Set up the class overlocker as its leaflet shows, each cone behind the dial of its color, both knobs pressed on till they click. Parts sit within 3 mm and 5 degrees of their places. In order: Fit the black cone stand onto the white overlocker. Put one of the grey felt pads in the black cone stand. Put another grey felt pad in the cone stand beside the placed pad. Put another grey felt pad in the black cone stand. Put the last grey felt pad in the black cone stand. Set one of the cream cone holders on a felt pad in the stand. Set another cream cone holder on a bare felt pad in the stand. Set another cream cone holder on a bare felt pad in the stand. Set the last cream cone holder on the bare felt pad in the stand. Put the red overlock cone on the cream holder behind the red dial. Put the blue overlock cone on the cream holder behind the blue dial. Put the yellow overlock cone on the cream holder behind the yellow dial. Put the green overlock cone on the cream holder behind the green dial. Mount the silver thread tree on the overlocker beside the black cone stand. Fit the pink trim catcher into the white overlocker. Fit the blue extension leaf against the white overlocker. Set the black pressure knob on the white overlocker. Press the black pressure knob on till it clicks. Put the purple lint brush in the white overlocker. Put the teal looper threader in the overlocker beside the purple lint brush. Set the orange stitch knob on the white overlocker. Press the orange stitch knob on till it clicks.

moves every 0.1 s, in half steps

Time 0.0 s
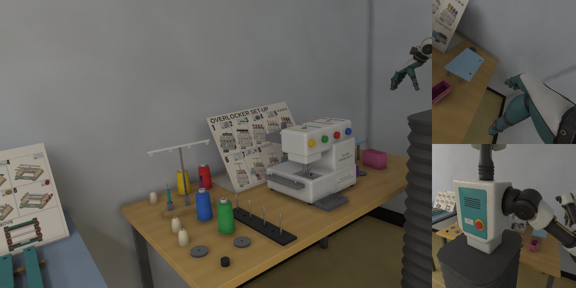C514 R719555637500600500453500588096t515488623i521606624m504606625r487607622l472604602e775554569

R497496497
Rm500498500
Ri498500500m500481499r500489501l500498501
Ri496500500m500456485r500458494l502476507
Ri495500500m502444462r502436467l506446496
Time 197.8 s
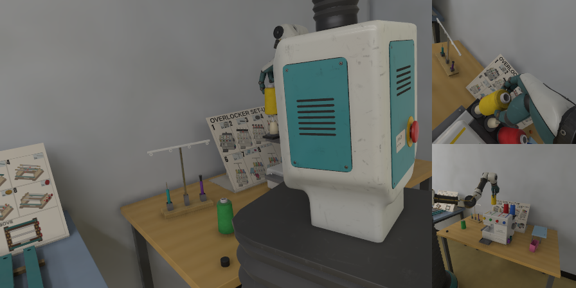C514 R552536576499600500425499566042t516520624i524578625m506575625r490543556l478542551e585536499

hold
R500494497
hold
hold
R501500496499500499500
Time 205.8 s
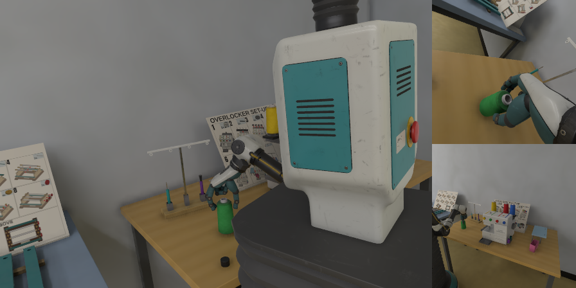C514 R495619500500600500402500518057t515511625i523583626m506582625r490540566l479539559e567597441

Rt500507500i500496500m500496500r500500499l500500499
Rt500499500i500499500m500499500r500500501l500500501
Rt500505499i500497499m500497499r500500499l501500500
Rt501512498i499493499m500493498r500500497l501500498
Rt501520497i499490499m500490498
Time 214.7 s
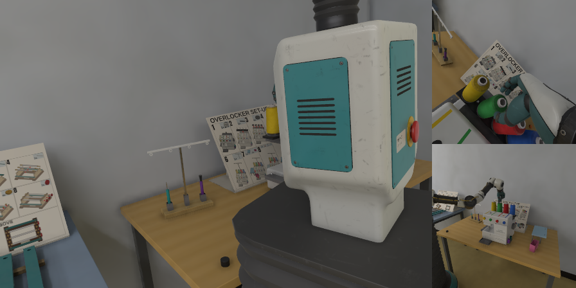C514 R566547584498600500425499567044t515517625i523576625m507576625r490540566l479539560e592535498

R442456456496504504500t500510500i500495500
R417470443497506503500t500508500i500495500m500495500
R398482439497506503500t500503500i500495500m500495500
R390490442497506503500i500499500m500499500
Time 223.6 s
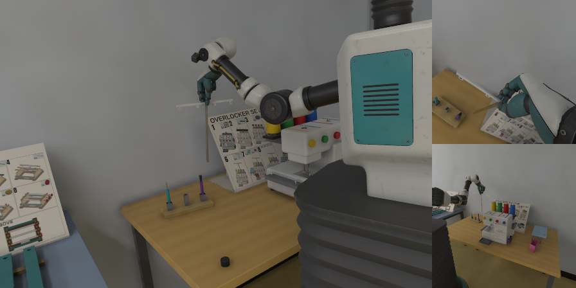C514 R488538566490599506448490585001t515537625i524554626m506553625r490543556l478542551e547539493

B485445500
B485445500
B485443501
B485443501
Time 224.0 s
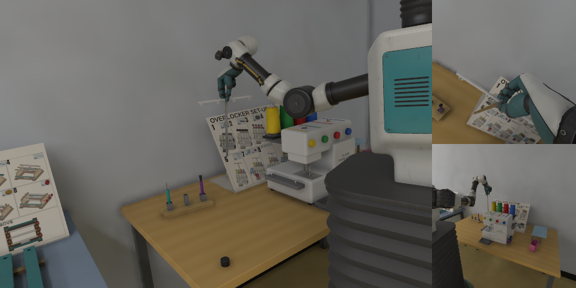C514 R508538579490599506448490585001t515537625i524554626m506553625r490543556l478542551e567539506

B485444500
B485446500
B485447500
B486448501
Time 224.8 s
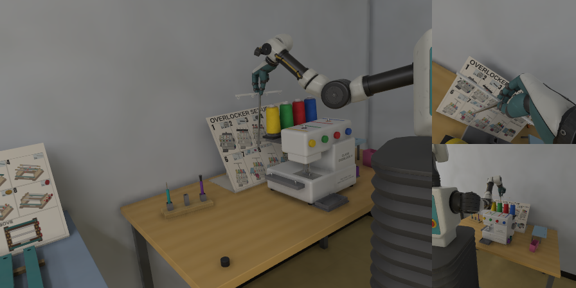C514 R545538604490599506448490585001t515537625i524554626m506553625r490543556l478542551e603539530

B490462501
B490466500
B492470500
B493475500
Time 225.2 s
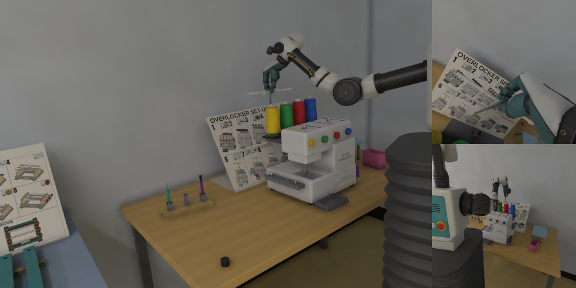C514 R558538612490599506448490585001t515537625i524554626m506553625r490543556l478542551e616539538

B494479501
B495484500
B497489500
B499494500
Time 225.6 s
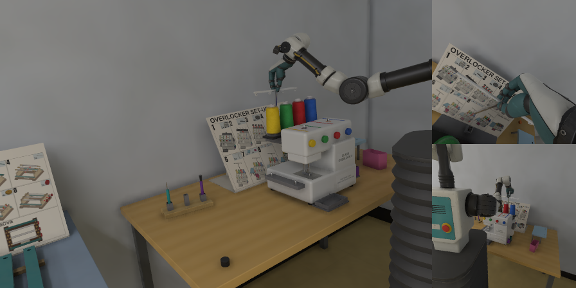C514 R564538616490599506448490585001t515537625i524554626m506553625r490543556l478542551e622539543

hold
hold
hold
hold
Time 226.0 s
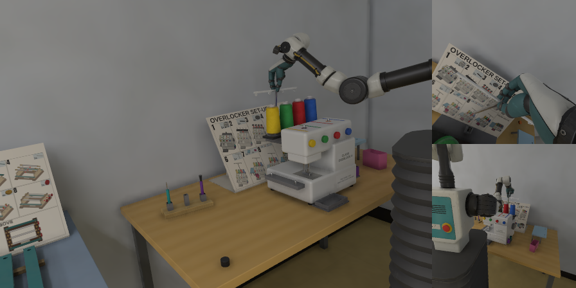C514 R563538616490599506448490585001t515537625i524554626m506553625r490543556l478542551e622539543

hold
R503480497
R501462496
R501434493
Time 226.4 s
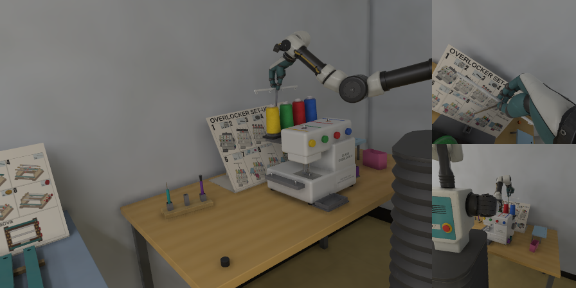C514 R564535616490599506448490585001t515537625i524554626m506553625r490543556l478542551e622537543

R504416487501498499500
R505400480500498497500
R508398472498498496500
R510404460497498494500
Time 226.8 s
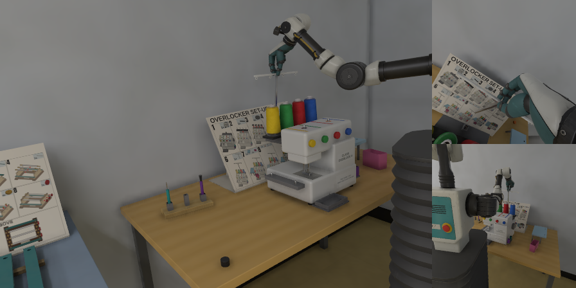C514 R565518613492600505447491584001t515537625i524554626m506553625r490543556l478542551e620525544

R513416449498496493500t501509497i499497499
R513444446497496492500
R510472454496498490500
R505496472
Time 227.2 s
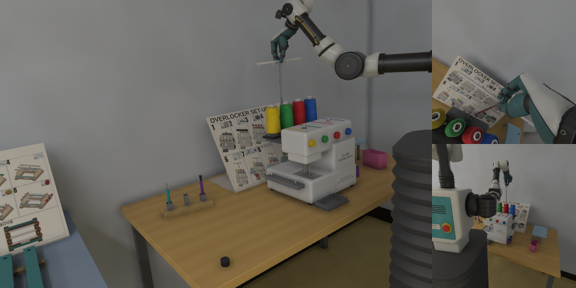C514 R567507604497600503445496583001t515538624i523554626m506553625r490543556l478542551e617517542

R504506487
hold
hold
hold
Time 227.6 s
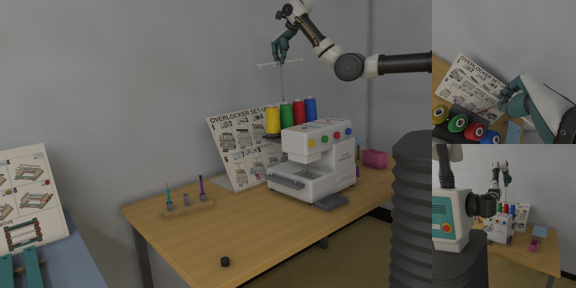C514 R568508603498600502445497583001t515538624i523554626m506553625r490543556l478542551e617519541

hold
R498496496
hold
hold
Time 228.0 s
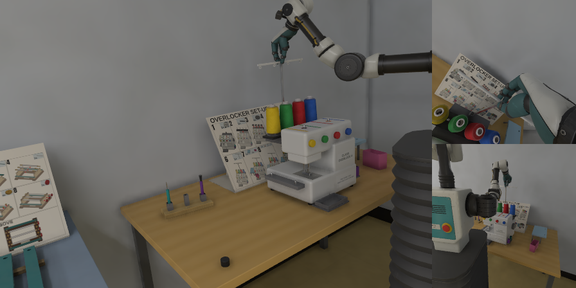C514 R568508603498600502445497583001t515538624i523554626m506553625r490543556l478542551e617519541

hold
hold
R500496494500498500500
R498498493500496500500
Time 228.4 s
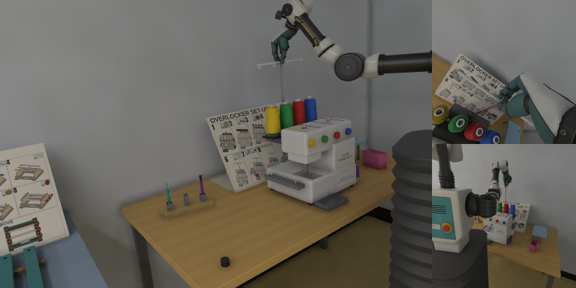C514 R568508603498600502445497583001t515538624i523554626m506553625r490543556l478542551e617519541

R497500494500496500500
R497500494501496499500
R497498494501496499500
R496498493500494500500
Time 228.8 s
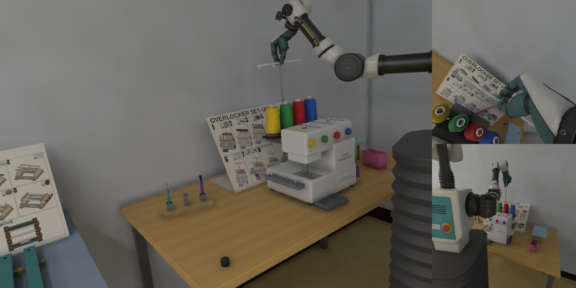C514 R567509603499600503442497582001t515538624i523554626m506553625r490543556l478542551e617519541

hold
R497500494500496500500
R500502494
R500506494
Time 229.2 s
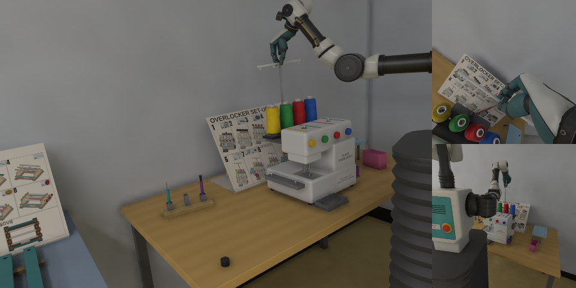C514 R566510602498600502440497580001t515538624i523554626m506553625r490543556l478542551e617519541

R501506496
R500506497
R500506497
R501508496
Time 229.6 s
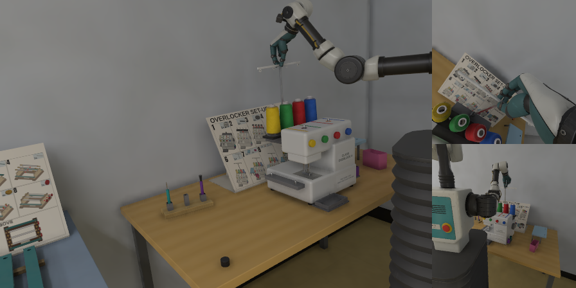C514 R566512602498600502440497580001t515538624i523554626m506553625r490543556l478542551e617521541

R501508496
R500506494
hold
hold
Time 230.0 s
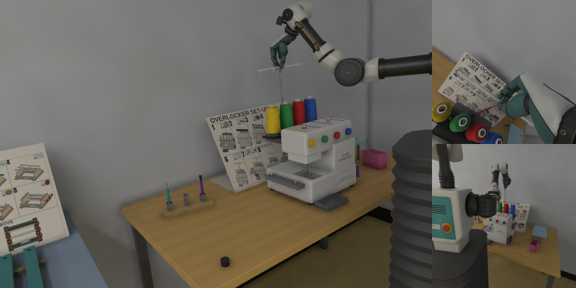C514 R566514602498600502440497580001t515538624i523554626m506553625r490543556l478542551e617523541

hold
R501510499500496500500
R503522500501494501500
R504530501501492501500
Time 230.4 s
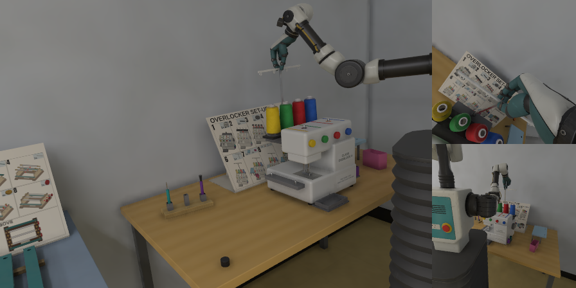C514 R566516602498600502438497579001t515538624i523554626m506553625r490543556l478542551e617525541

R504526501500494500500
R503520500500494500500
R501512499t500506498m500497499
Rt500502500i500499500m500499500
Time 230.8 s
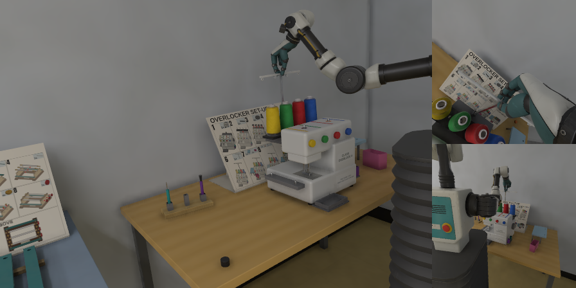C514 R567521603498600502435497576001t515538624i523554626m506553625r490543556l478542551e618530541

Rt500499500i500501500m500501500
Rt500497500i500503500m500503500
Rt500495499i500506500m500505499
Rt500491499i500510499m500511499r500498504l500499504
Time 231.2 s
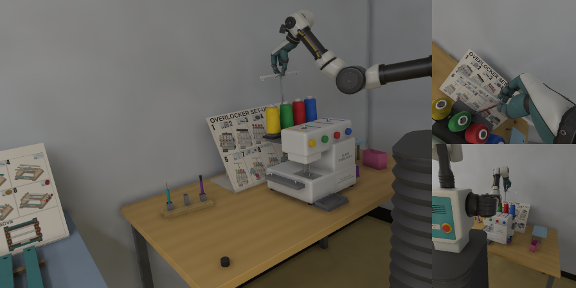C514 R567521603498600502435497576007t515535624i523557626m507556625r490543556l478542551e618530541

R501496496t500494500i500508500m500508500r500499504l500499503
Rt500497500r500498507l501498506
Ri500501500l500499503
Rr500500504
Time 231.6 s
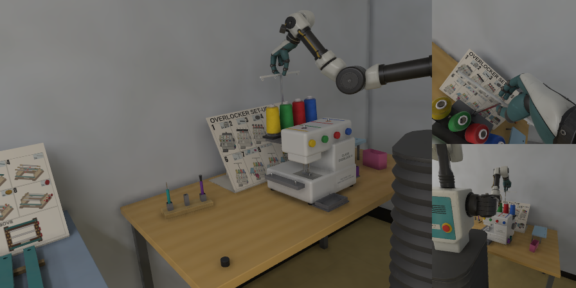C514 R567521603498600503435497576020t515529624i523565626m507564625r490541562l478540556e618530541

Rr500500502l500500502
Rr500500502
hold
Rr500500502l500500502
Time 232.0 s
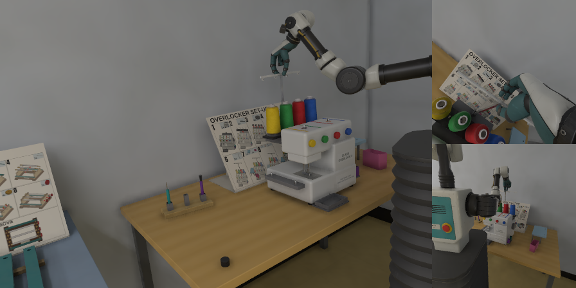C514 R567521603498600502435497576020t515529624i523564625m507564625r490541565l478540558e618530541

Rr500499501
hold
Rl501499501
hold
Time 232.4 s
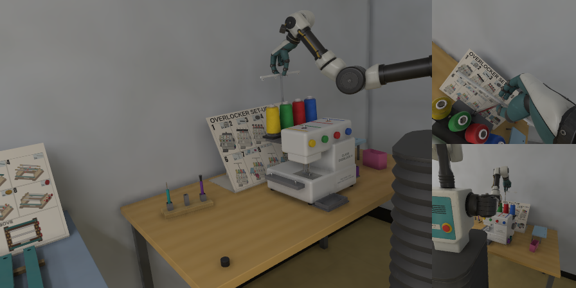C514 R567521603498600502435497576020t515529624i523564625m507564625r490540566l478539559e618530541

R501496496499502499500
R503496494496506496500t500501500i500498500m500497500
R503496494496506496500t500504500i500496500m500495500
Ri500495500m500495500
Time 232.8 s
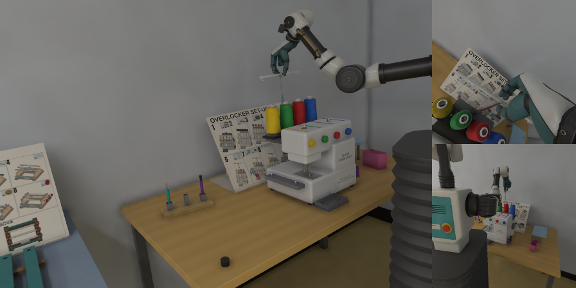C514 R567521602499600500437499578017t515530624i523563625m507562626r490540566l479539560e618529541

Rt500504500i500495500m500494500
Rt500503500i500495500m500494500
Rt500503500i500495500m500494500
Rt500503501i500495500m500494500
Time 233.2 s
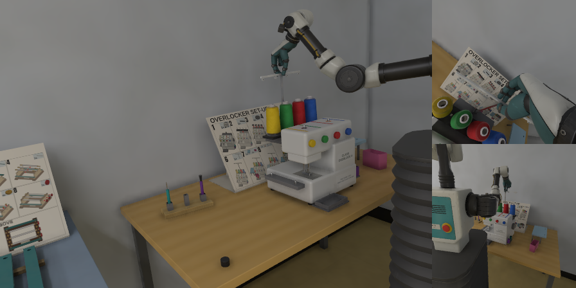C514 R567521602500600500438500578006t515535624i523556625m507555626r490540566l479539560e618529541

Rt500503501i500495500
Ri500495500
Rt500505498i500498499m499498498l500500499
Rt501509496i499498498m499496497r500500497l500500498
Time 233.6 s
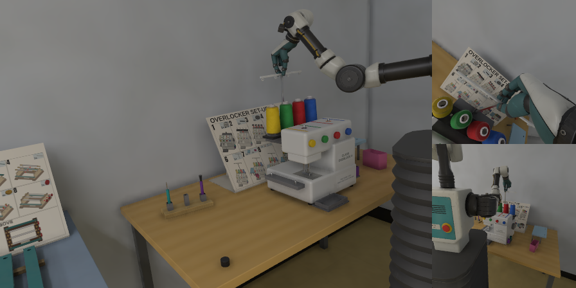C514 R567521602500600500438500578002t515535625i524552626m507552626r490540566l479539560e618528541

R500494497t501510496l501500497
R500488497t501511497i499496499m500494498r500500497
R501484496t500509497i499494498r500500497l501501497
R501486496r500500497
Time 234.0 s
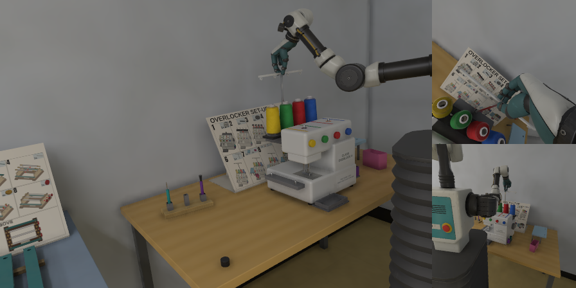C514 R567520603500600500438500578001t515537624i524553626m507552626r490540562l479539557e618528541

R501490496i499495498r500500497l500500498
Rt501510497i499496499r500500497l500500498
hold
R500494497r500501497l500501498
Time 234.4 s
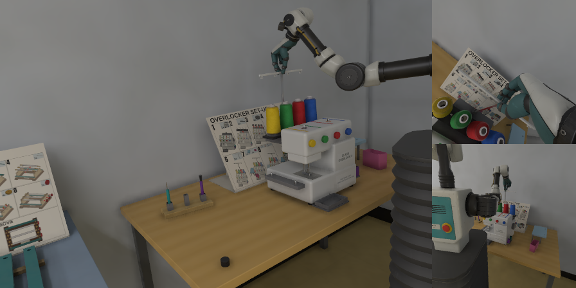C514 R567519602500600500438500578001t515536624i524553626m507551626r491540559l479539554e618527541

hold
hold
Rr499501499l500501499
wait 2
R500500497497498497500r500502499l500501499
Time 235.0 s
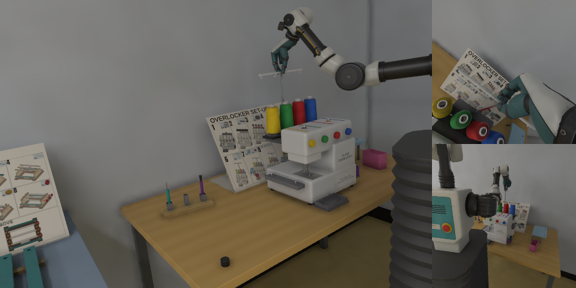C514 R567519603500600500438500578001t516536624i524553626m507551626r490541557l478541552e618527541

R499502499496494496500
R499502499496492496500
R497502497496492496500
hold
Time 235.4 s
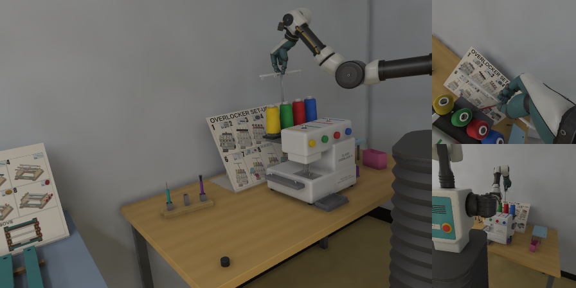C514 R567520603503600497434504575001t516536624i524553626m507551626r490543556l478542551e618525542

R498500496498496496500t500508498i499497499m499497499
Rt500503500i500499500m500499500
R500496497t500499500i500501500m500501500
Rt500497500i500503500m500503500
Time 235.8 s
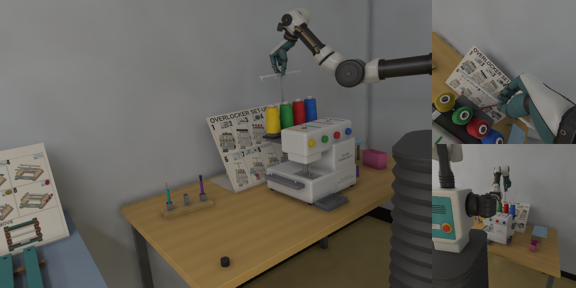C514 R567520603505600496433506574003t515535625i524553626m507552626r490543556l478542551e618524543

Rt500495499i500505499m500505499
Rt500491499i500512500m500513499r500500503l501498502
Rt500495500i500509500m500511500r500499504l500499503
Rt500499500m500507500r500498507l501498506
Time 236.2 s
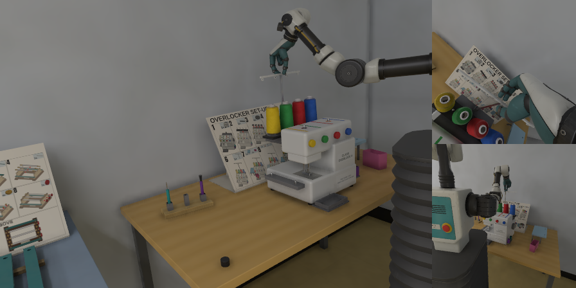C514 R567520603504600496433506574020t515528624i524563625m507562625r490542558l478540553e618524543

Rr500499504l500499504
Rr500501504
Rr500500502l500500502
Rr500500502
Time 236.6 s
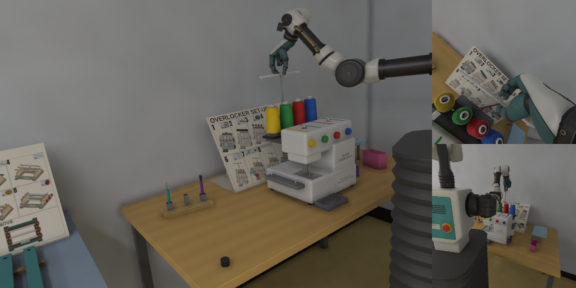C514 R567520603504600496433506574020t515529624i524564625m507564625r490542563l478539557e618524543

hold
Rr500499501l500500501
Rr500499501
Rl501500501
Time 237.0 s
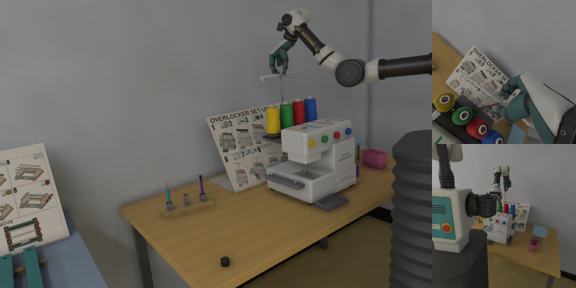C514 R567520603504600496433506574020t515529624i524564625m507564625r490541565l478539559e618524543

Rr500500501
hold
hold
R501476496
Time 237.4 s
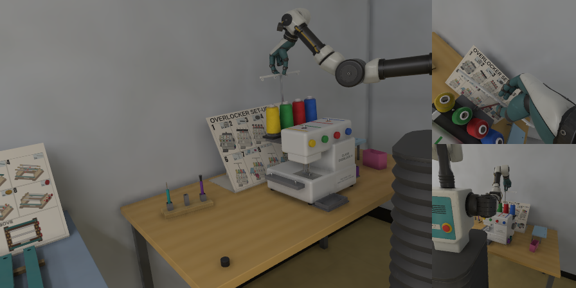C514 R567520603504600496433506574020t515529624i524564625m507564625r490541566l479540559e618524543

R501458499
R509452520503498503500
R519466543503496503500
R539482573504492504500
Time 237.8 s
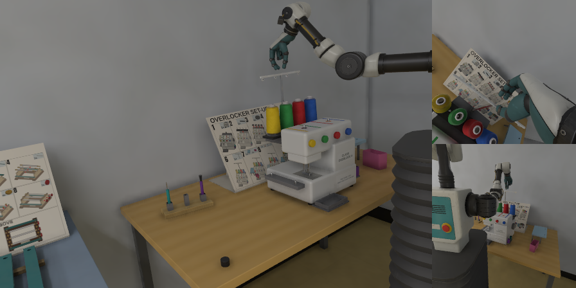C514 R568513607503600498432504573020t515529624i524564625m507564625r490541566l479540559e620517545

R556494589503486506500
R573510592503482506500
R583520584503480506500
R589534569503478506500
